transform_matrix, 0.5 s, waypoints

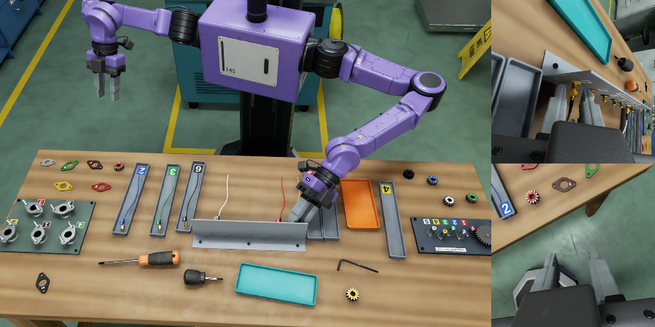R 419 -330 153, 37 0 -93, 0 -100 0, 38. L 578 293 40, 77 -32 -55, 22 -68 70, 20. Base. Camera 1128 357 950, -59 -22 -78, -34 94 0
right matrix: 0.928 -0.002 0.372 0.419 -0.001 -1.000 -0.002 -0.330 0.372 0.001 -0.928 0.153; gripper: 0.038
left matrix: 0.596 0.215 0.774 0.578 0.657 -0.685 -0.315 0.293 0.462 0.696 -0.549 0.040; gripper: 0.020
base: 0.000 0.000 0.000

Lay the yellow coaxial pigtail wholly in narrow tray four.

right matrix: 0.928 -0.003 0.373 0.419 -0.002 -1.000 -0.003 -0.330 0.373 0.003 -0.928 0.153
left matrix: 0.596 0.215 0.774 0.563 0.657 -0.685 -0.315 0.289 0.462 0.696 -0.549 0.040
